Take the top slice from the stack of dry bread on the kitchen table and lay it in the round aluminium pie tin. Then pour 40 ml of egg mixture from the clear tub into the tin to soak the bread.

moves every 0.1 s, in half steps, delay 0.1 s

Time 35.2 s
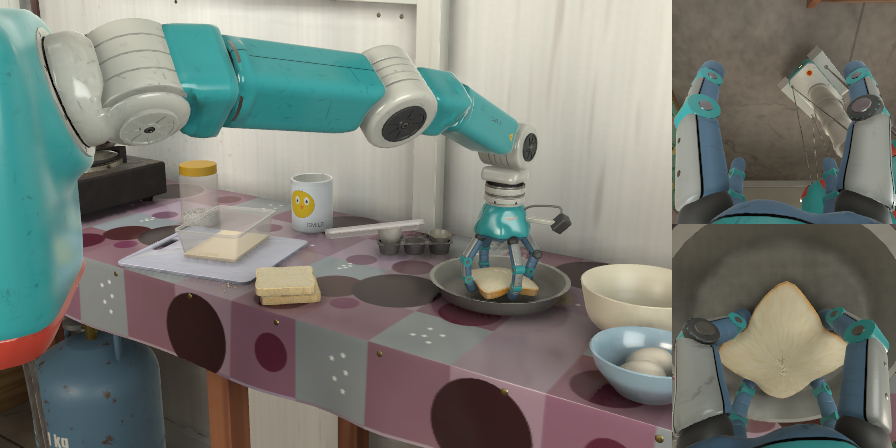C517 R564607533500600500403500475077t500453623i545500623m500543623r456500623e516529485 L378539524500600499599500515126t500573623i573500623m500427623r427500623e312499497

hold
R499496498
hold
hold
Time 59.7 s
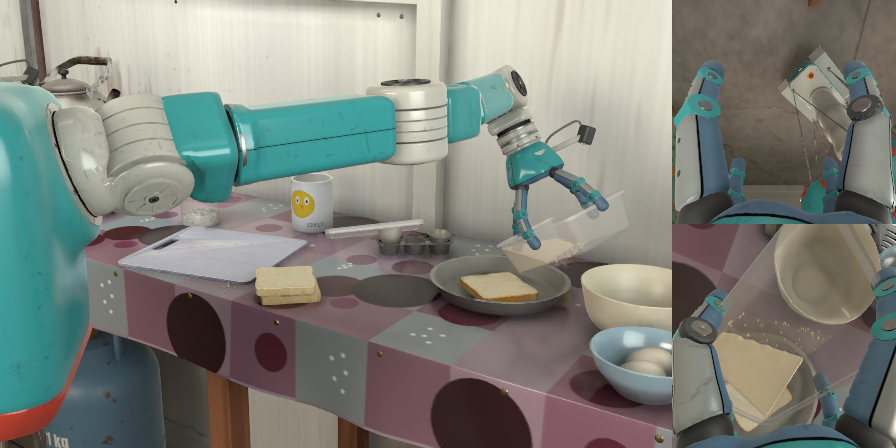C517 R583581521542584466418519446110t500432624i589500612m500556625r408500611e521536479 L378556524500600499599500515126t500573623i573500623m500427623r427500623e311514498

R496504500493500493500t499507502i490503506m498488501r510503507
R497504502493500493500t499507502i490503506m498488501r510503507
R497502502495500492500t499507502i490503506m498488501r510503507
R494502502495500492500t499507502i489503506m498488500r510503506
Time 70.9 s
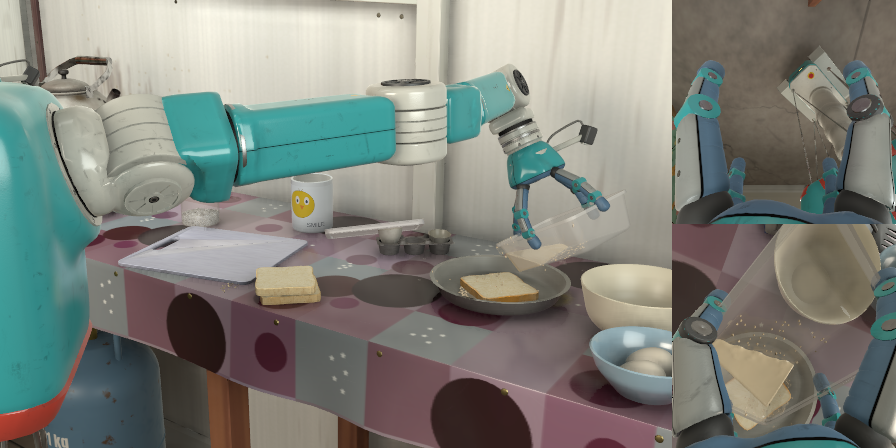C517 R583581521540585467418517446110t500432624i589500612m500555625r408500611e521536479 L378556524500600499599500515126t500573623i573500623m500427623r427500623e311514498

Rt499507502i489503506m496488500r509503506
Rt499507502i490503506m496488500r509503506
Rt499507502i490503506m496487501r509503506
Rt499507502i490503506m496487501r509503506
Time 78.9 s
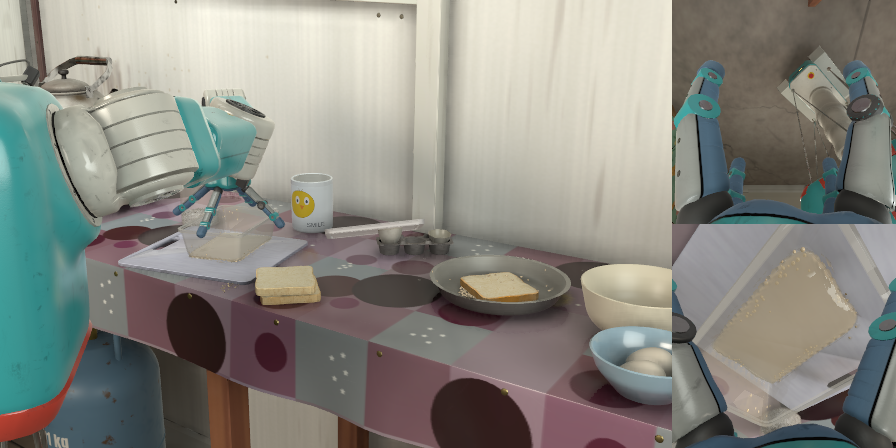C517 R454601590500600500406500534126t500400604i603500602m500604600r396500601e466548519 L378556524500600499599500515126t500573623i573500623m500427623r427500623e311514498

R501494497
hold
R499494498
R499490498
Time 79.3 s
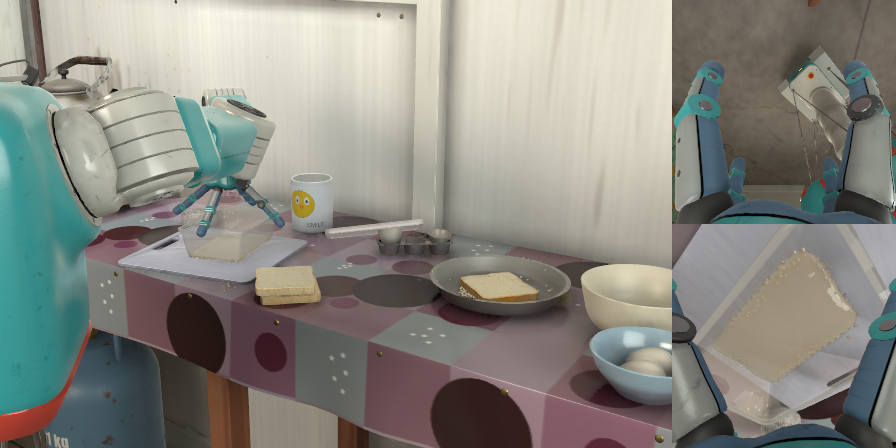C517 R454601590500600500406500534126t500400604i603500602m500604600r396500601e466548518 L378556524500600499599500515126t500573623i573500623m500427623r427500623e311514498

R499480498
R502466499
R501454497
R499442498
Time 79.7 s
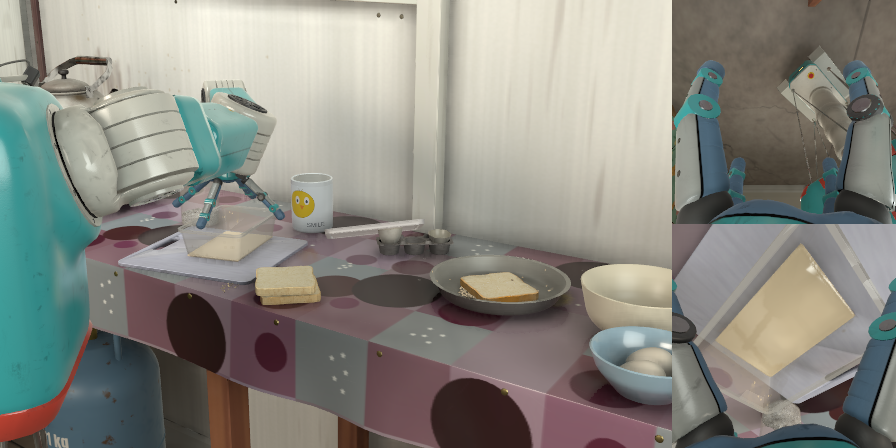C517 R454596590500600500406500534126t500400604i603500602m500604600r396500601e466546519 L378556524500600499599500515126t500573623i573500623m500427623r427500623e311514498

R499438498
R502442499
R501454497
R501468497
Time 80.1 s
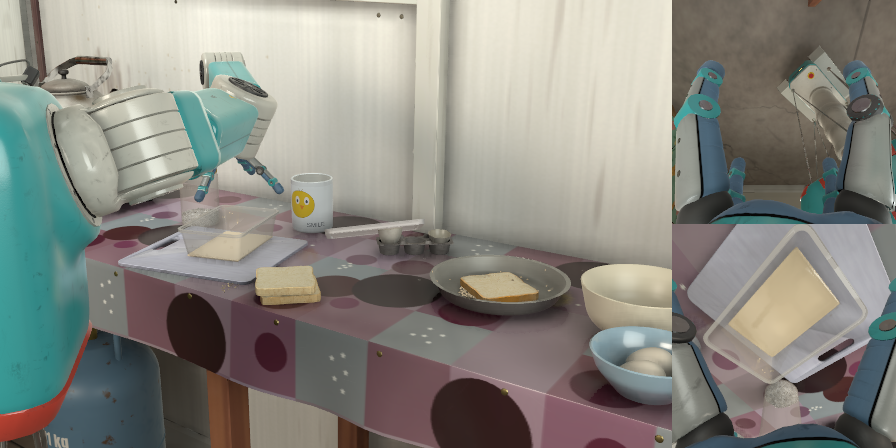C517 R454585590500600500406500534126t500400604i603500602m500604600r396500601e467540519 L378556524500600499599500515126t500573623i573500623m500427623r427500623e311514498

R499480498
R499488498
R499494498
hold
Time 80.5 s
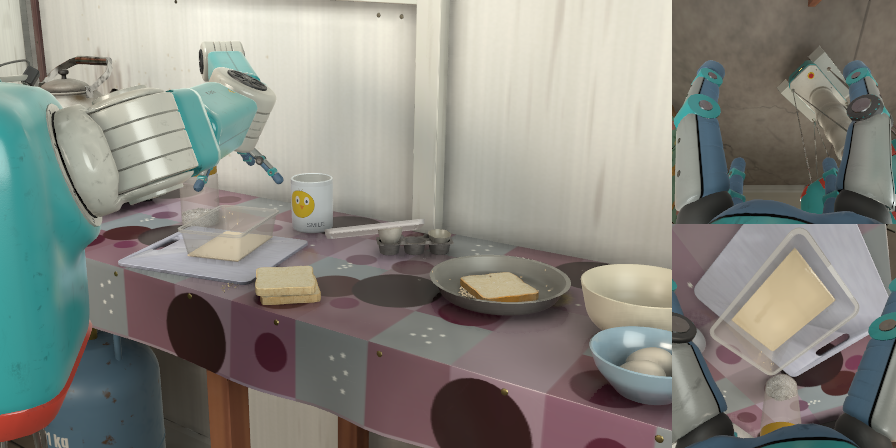C517 R454581590500600500406500534126t500400604i603500602m500604600r396500601e466538519 L378556524500600499599500515126t500573623i573500623m500427623r427500623e311514498

hold
hold
hold
hold
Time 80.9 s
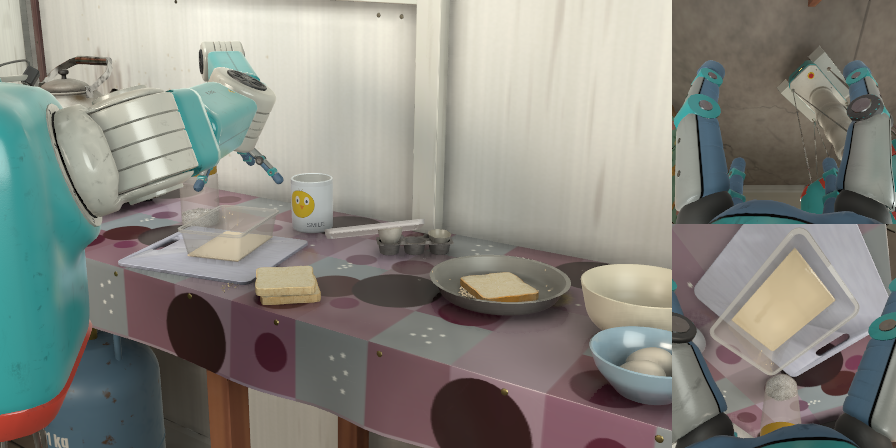C517 R454581590500600500406500534126t500400604i603500602m500604600r396500601e466538519 L378556524500600499599500515126t500573623i573500623m500427623r427500623e311514498

hold
hold
hold
hold
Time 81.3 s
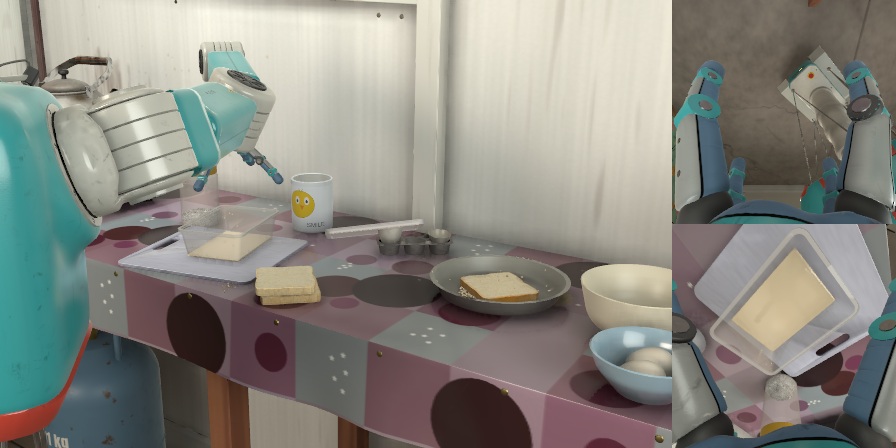C517 R454581590500600500406500534126t500400604i603500602m500604600r396500601e466538519 L378556524500600499599500515126t500573623i573500623m500427623r427500623e311514498

hold
hold
hold
hold
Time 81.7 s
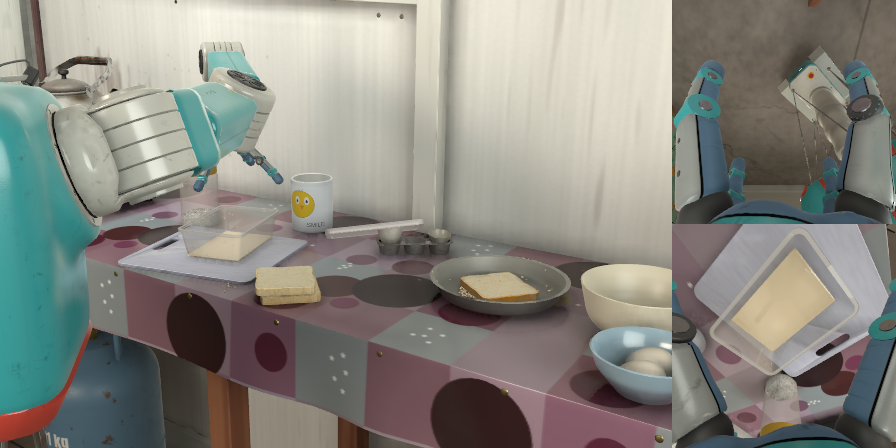C517 R454581590500600500406500534126t500400604i603500602m500604600r396500601e466538519 L378556524500600499599500515126t500573623i573500623m500427623r427500623e311514498

hold
hold
hold
hold
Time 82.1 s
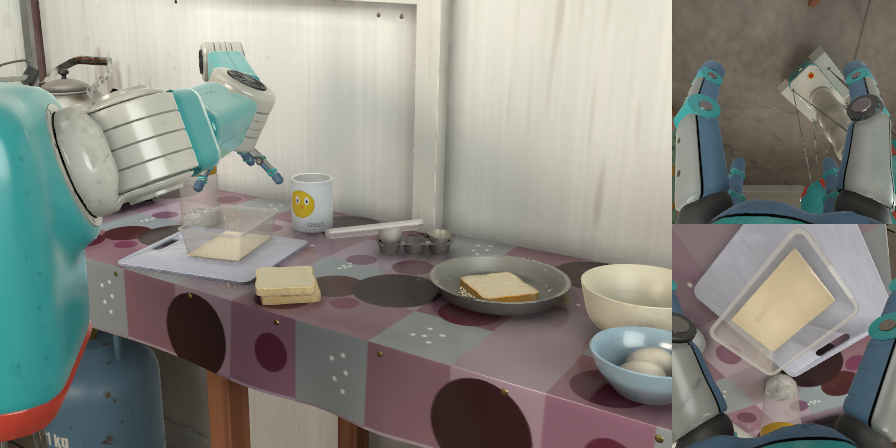C517 R454581590500600500406500534126t500400604i603500602m500604600r396500601e466538519 L378556524500600499599500515126t500573623i573500623m500427623r427500623e311514498

hold
hold
hold
hold
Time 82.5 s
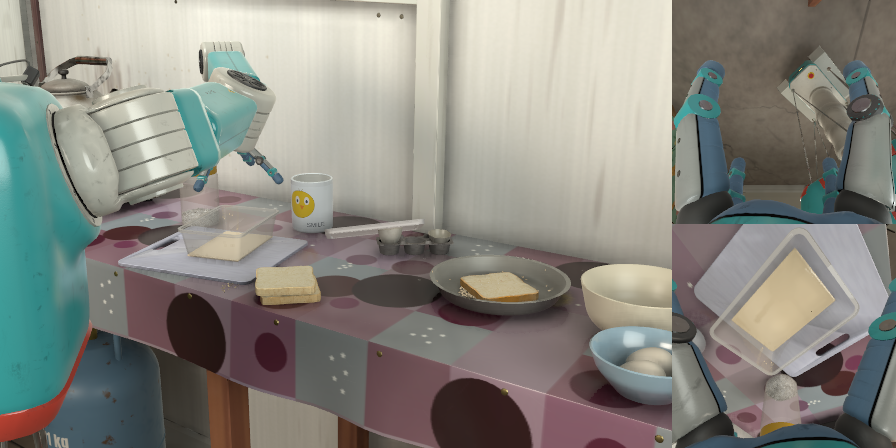C517 R454581590500600500406500534126t500400604i603500602m500604600r396500601e466538519 L378556524500600499599500515126t500573623i573500623m500427623r427500623e311514498

hold
hold
hold
hold
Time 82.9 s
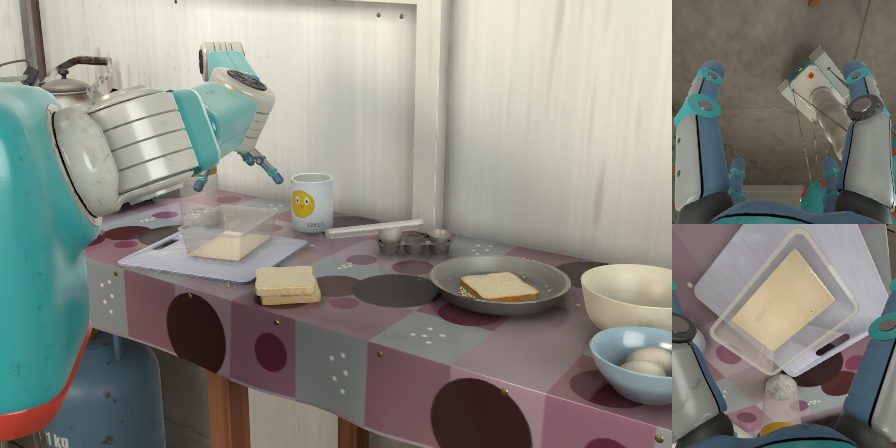C517 R454581590500600500406500534126t500400604i603500602m500604600r396500601e466538519 L378556524500600499599500515126t500573623i573500623m500427623r427500623e311514498

hold
hold
hold
hold
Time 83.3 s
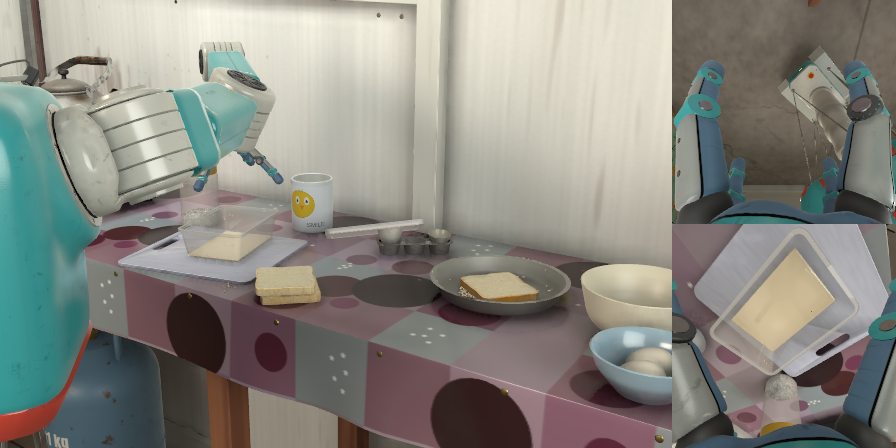C517 R454581590500600500406500534126t500400604i603500602m500604600r396500601e466538519 L378556524500600499599500515126t500573623i573500623m500427623r427500623e311514498

done
